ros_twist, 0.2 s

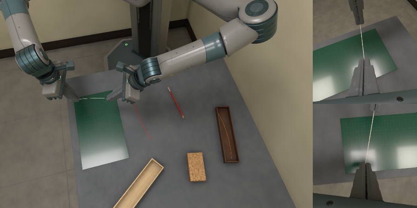R 652 173 895, -12 17 -98, 81 59 0, 1. L 570 288 898, 36 -52 -78, -82 -58 1, 0. Camera 820 639 1700, -38 -21 -90, -56 82 4

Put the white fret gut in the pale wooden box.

right_twist: {linear: {x: -0.001, y: -0.002, z: 0.001}, angular: {x: 0.00, y: 0.00, z: 0.00}}
right_gripper: {position: 0.026}
left_twist: {linear: {x: 0.000, y: 0.000, z: 0.000}, angular: {x: 0.00, y: 0.00, z: 0.00}}
left_gripper: {position: 0.003}
